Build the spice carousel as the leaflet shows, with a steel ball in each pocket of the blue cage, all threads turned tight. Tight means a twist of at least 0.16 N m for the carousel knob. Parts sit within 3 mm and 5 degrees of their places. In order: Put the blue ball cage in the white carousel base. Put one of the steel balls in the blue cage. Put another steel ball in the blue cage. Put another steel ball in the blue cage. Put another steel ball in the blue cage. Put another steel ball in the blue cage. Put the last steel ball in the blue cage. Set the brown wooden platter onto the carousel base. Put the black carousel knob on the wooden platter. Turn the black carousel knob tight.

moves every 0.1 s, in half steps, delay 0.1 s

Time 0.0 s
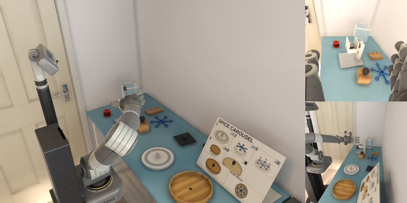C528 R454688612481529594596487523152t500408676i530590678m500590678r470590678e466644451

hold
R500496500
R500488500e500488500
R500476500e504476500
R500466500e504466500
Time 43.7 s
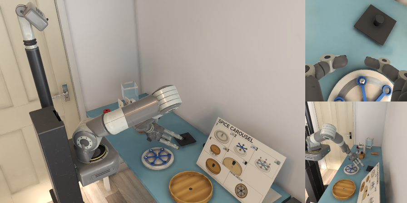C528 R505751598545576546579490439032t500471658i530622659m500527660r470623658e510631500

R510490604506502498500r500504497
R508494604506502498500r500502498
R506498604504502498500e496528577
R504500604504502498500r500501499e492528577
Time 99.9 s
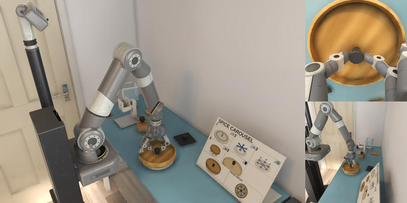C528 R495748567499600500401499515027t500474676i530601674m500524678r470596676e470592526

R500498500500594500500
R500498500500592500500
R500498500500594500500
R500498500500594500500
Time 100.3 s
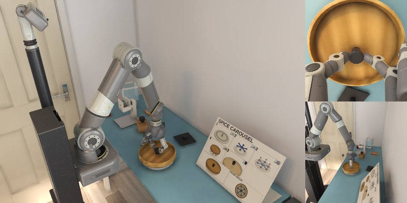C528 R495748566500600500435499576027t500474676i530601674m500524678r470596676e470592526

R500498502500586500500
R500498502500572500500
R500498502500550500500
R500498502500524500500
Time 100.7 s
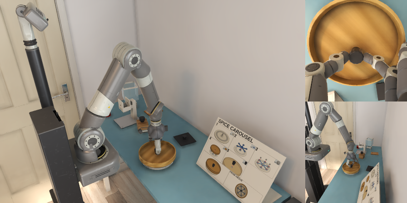C528 R495748566500600501495499600027t500474676i530601674m500524678r470596676e469592526

hold
hold
Rt500510497i500506497m500485495r500499500
R500496502t500504499i500502499m500494499
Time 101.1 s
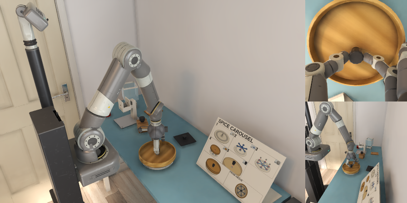C528 R495748566500600500506500600027t500474676i530601674m500524678r470596676e469592526

Rt500499500i500499500m500501500r500501500
R500498502500494500500t500498500i500497502m500502500r500501500
R500498500500474500500t500497500m500503500
R500498500500450500500t500497500i500497502m500504500
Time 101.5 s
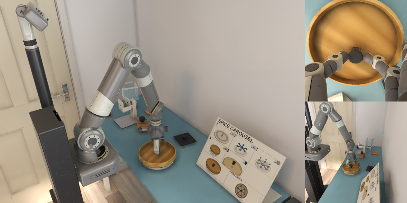C528 R495747567500600500501500600032t500471676i530602674m500525678r470596676e469592526

R500500500500424500500t500496499i500510494m500505500r500513493
R500500500500406500500i500509494r500516490
R500500498500398500500i500516489m500503500r500516490
R500500498500396500500t500499500i500510492r500514490e535514463
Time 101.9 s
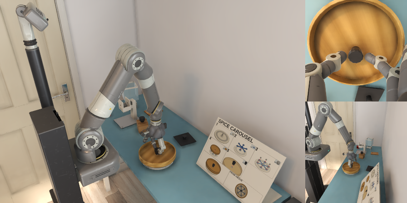C528 R495747567500600500444500583040t500467676i530607671m500530678r470608670e473593522

R500500500500396500500i500515488r500514490
R500500500500398500500r500511492
R500502500500398500500i500508493
R500500500500398500500r500502498
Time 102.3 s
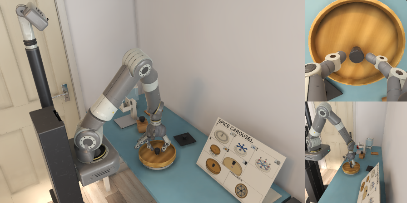C528 R495747567500600500401500517042t500466676i530622659m500531678r470623658e480596514

R500500500500398500500i500502498r500502498
R500500498500398500500e537530455
R498500500500396500500
R500500500500398500500
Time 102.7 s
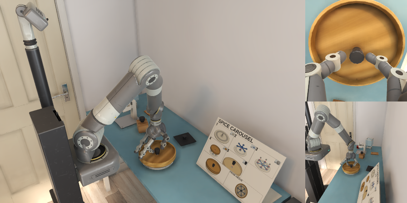C528 R495747566500600499419500441042t500466676i530624657m500531678r470623659e488601505

R500502500500398502500
R500502500500398502500e537542455
R500500500502398500500
R500500500502396500500e531544460
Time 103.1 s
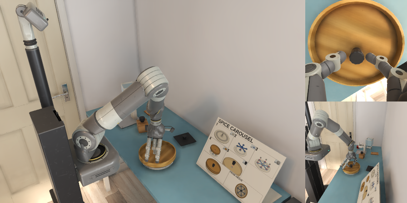C528 R495747567500600499485499401042t500466676i530624657m500531678r470623659e496609496

R498500500500396500500
R500500500500398500500e529550464
R500500500500398500500
R500500498500396500500e526554466
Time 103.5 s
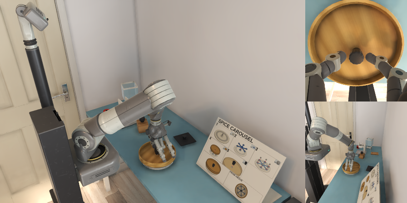C528 R495747567500600500560500420042t500466676i530624657m500531678r470623659e502620488

R498500500500398500500
R500502500500398500500e520552472
R500500500500398500500e520558470
R500500500500396500500
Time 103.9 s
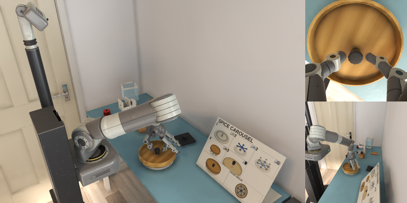C528 R495747567501600500599499487042t500466676i530624657m500531678r470623659e507631481

R500500500500396500500e516558477
R500500500500398500500
R500500500500398500500e511554481
R498502500500398500500
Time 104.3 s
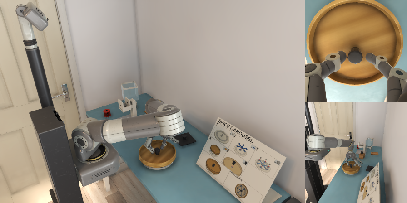C528 R495747567501600500579499562042t500466676i530624657m500531678r470623659e511644475

R498502500500396500500e509558485
R500500500500396500500e507560489
R500500500500398500500e505556492
R500500500500400500500e504552496
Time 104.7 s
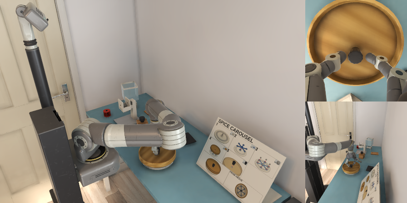C528 R495747567500600501511499599042t500466676i530624657m500531678r470623659e513657471

R500500500500416498500
R502500500500438498500e502532496
R500500500498468500500
R500500500498490500500
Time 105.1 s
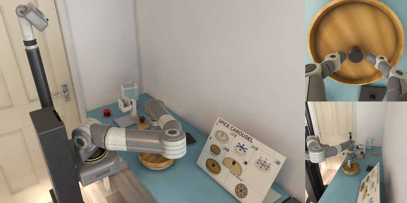C528 R495747567500600501455499589042t500466676i530624657m500531678r470623659e513666470

R500500500
hold
Rt500504500m500496500r500502498
R498502500t500505500m500495500
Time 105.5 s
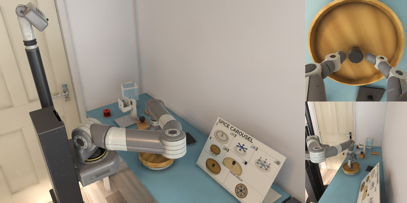C528 R495747567500600500454500589042t500466676i530624657m500531678r470623659e514667470

R498504498m500495500
Rt500505500m500495500
R500500500t500504500m500495500
Rt500505500m500495500
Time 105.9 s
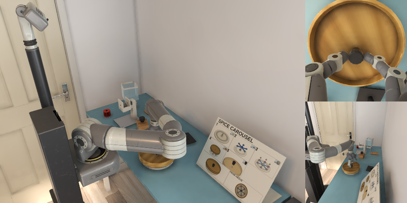C528 R495748566500600500454500589031t500472676i530624657m500525678r470622659e514667470

Rt500502499i500499501m500495498r500502498
Rt500507498i500495505m500489496r500499501
R500500500500504500500t500512496i500493506m500482493r500495504
R500500500500524500500t500512496i500493506m500482493r500492506e500492500
R500500500500550500500t500513496i500492506m500481493r500491507
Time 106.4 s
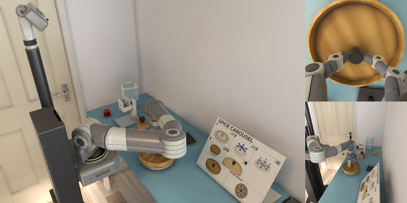C528 R495748566500600500457500590028t500473676i530619662m500524678r470619662e514667470

R500500500500576500500i500492506r500492506e498460504
R500498500500594500500i500492506r500492505
R498498500500602500500i500492505e495444510
R498500500500604500500i500492505r500496503e495450510
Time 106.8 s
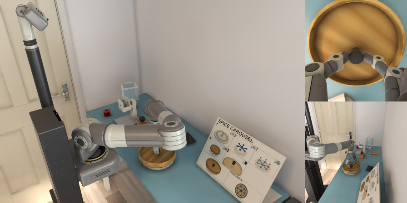C528 R495748566500600500517500599027t500473676i530611668m500524678r470608670e513658472

R498498500502604500500i500493504r500493504
R498498500502604500500i500493504r500494503e489444515
R498498500500604500500r500499500e489448517
R500498500500604500500i500495502r500498501
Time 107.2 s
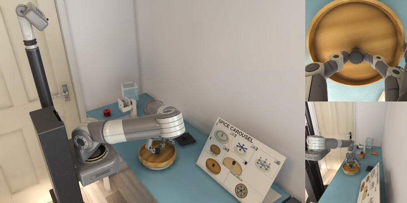C528 R495748566501600500583499556027t500473675i530602673m500524678r470601674e511646475

R498498502500604500500r500496502e488448521
R498498502500602500500i500497501r500495502
R500498500502604500500i500496502e482448523
R500498500500604500500r500497501
